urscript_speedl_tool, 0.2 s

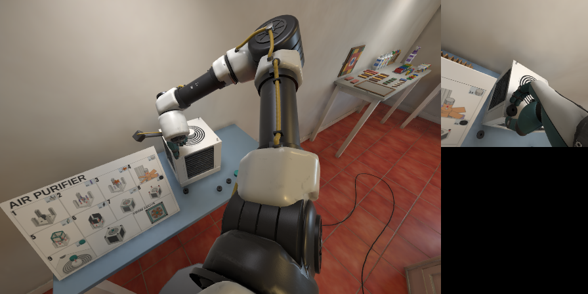R -164 479 478, 0 100 0, -29 0 96, 30, tips 15 24 124, 24 69 125, 7 70 125, -10 41 66, -21 39 60. Base. Head -64 42. Camera 703, 2 68 73, 100 -3 0

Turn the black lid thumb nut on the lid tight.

speedl(in_tool([-0.001, 0.002, 0.001, 0.00, 0.00, 0.00]), a=5)
rq_move(185)
set_thumb([0.002, 0.016, -0.001])
set_index([0.000, -0.017, -0.001])
set_middle([0.000, -0.017, 0.000])
set_ring([0.000, 0.000, 0.000])
set_little([0.000, 0.000, 0.000])
set_base([0.000, 0.000, 0.00])
set_head([0.00, 0.00])
